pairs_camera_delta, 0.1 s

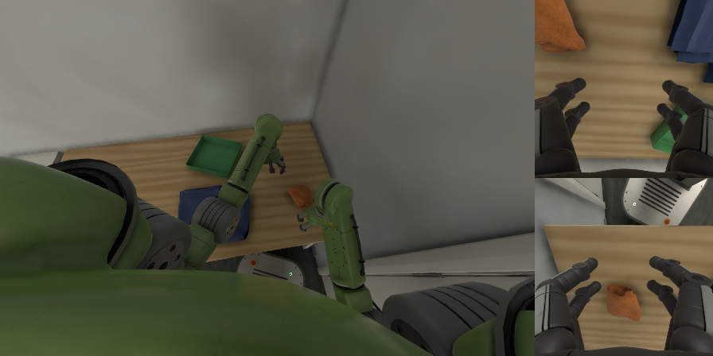R 177 168 675, 3 48 88, -98 18 -6, 66, tips 19 -41 147, 18 41 147, -18 41 147, -18 -41 146. L 1 -34 769, -1 48 88, -99 14 -8, 99, tips 18 58 147, 18 -57 147, -18 -57 147, -18 57 147. Base. Camera 795, 0 -48 -88

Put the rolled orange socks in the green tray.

R: position x=+4 y=+15 z=-8 rotation rx=+0.0 ry=-0.1 rz=+0.9 grip=-1 thumb thumb_x=+0 thumb_y=-1 thumb_z=+0 index index_x=+0 index_y=+0 index_z=+0 middle middle_x=+0 middle_y=+0 middle_z=+0 ring ring_x=+0 ring_y=+0 ring_z=+0 | L: position x=+40 y=+13 z=+0 rotation rx=+0.0 ry=+0.4 rz=-0.2 grip=+1 thumb thumb_x=+0 thumb_y=+0 thumb_z=+0 index index_x=+0 index_y=+0 index_z=+0 middle middle_x=+0 middle_y=+0 middle_z=+0 ring ring_x=+0 ring_y=+1 ring_z=+0 | base forward=+0 left=+0 turn_left=+0.0
